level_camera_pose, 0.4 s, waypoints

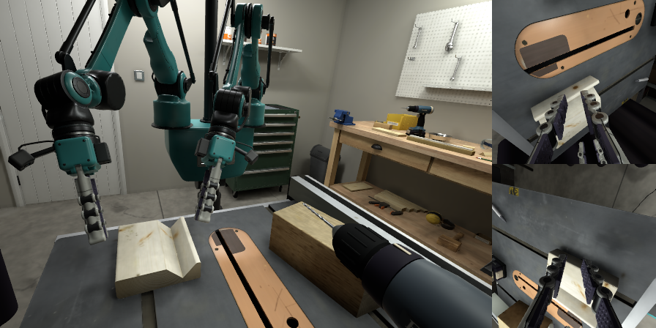R -246 277 373, 31 88 -36, -37 46 81, 28. L -71 278 458, -14 83 -55, 36 -47 -80, 26. Camera 358, 2 34 94, 100 -7 0
R439569343531588464463546581028 L482569364486583445536453420026

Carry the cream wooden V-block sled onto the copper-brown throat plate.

R440578343 L482578364486582445536452420026
